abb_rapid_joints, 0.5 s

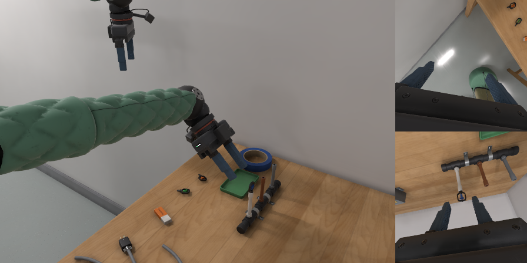R joints 95 -10 -111 53 -118 81 -77, 1003 220 161, 59 -38 -71, 54 84 0, 46. L joints -20 115 18 105 112 -81 22, 669 585 330, 0 0 -100, 0 -100 0, 110. Torso joints 669. Camera 928 -442 642, -3 87 -49, 100 2 -2
T_ROB_R: MoveAbsJ [95.1,-10.4,-111.4,52.7,-117.9,81.4,-77.2], vmax, fine, tool0;
T_ROB_R: g_MoveTo 45.8;
T_ROB_L: MoveAbsJ [-19.6,115.1,18.1,105.1,111.6,-80.7,21.6], vmax, fine, tool0;
T_ROB_L: g_MoveTo 110.0;
Set_torso [668.8];

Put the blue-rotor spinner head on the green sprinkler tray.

T_ROB_R: MoveAbsJ [92.4,-11.0,-112.6,47.7,-118.8,78.0,-79.4], vmax, fine, tool0;
T_ROB_L: MoveAbsJ [-19.5,115.0,18.1,105.2,111.6,-80.7,21.6], vmax, fine, tool0;
